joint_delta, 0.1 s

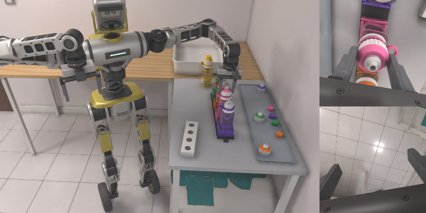R joints 132 52 -103 114 -58 99 -118, 348 -204 365, 0 0 -100, 0 100 0, 110. L joints 61 96 -61 109 -87 89 -19, 327 471 191, 0 0 -100, -54 -84 0, 49. Torso joints 474. Base. Camera 1237 -276 903, -75 32 -58, 40 92 -2

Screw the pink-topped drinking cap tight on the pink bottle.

R501500500499501501500500 L533497472499497507235492 B500500500
